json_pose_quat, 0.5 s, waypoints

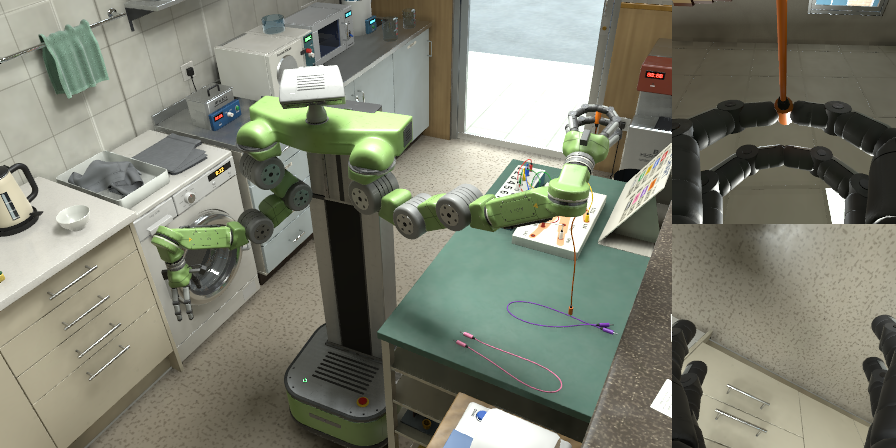R 396 -341 818, -2 3 -100, 87 48 0, 126, tips 18 -74 147, 18 74 147, -18 74 147, -18 -74 147. L 43 761 1483, -93 4 36, -5 -100 -1, 6, tips 19 11 130, 18 -11 130, -18 -4 132, -18 6 131. Base. Camera 1405 878 2111, -70 -43 -57, -47 88 -9
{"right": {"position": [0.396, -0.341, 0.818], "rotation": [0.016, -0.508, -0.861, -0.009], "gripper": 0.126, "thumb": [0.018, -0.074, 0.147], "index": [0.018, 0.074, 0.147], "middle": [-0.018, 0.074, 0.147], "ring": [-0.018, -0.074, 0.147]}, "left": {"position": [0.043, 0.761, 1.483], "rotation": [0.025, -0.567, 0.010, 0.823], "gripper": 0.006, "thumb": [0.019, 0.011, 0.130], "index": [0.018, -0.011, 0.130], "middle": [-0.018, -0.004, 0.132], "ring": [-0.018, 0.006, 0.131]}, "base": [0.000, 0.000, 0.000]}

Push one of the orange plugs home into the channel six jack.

{"left": {"position": [0.044, 0.760, 1.490], "rotation": [0.022, -0.558, 0.016, 0.829], "gripper": 0.000, "thumb": [0.018, 0.007, 0.127], "index": [0.019, -0.004, 0.126], "middle": [-0.018, 0.006, 0.126], "ring": [-0.018, -0.004, 0.125]}}
